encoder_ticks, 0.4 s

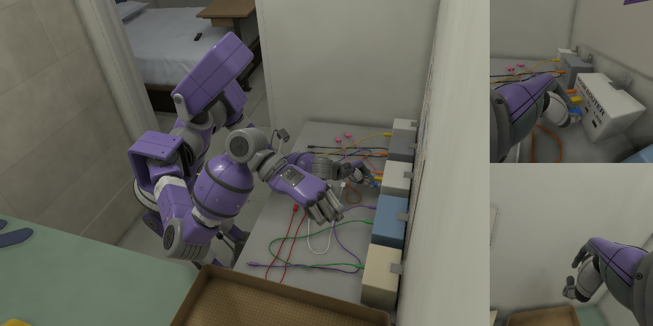R joints 114 51 -35 96 38 -97 45, 607 -368 447, 46 -6 -89, 78 -45 43, 10, tips 17 29 107, 18 65 108, 7 43 74, -10 41 66. L joints 56 5 -25 95 -37 -94 115, 625 187 56, 69 1 -72, -4 -100 -5, 3, tips 18 -34 125, 16 -59 125, 7 -45 63, -10 -43 56. Torso joints 399. Base. Camera 724 -865 1015, -39 68 -62, 91 38 -15
3345,2632,1651,3136,2479,949,2560,10,17,29,107,18,65,108,7,43,74,-10,41,66,2681,2100,1760,3132,1623,981,3359,3,18,-34,125,16,-59,125,7,-45,63,-10,-43,56,399,0,0,2048

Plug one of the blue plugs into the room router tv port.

3345,2632,1651,3136,2479,949,2560,10,17,28,106,17,65,108,7,43,75,-10,41,65,2691,2096,1763,3114,1624,989,3361,0,18,-42,122,17,-51,122,7,-45,62,-10,-43,56,399,0,0,2048
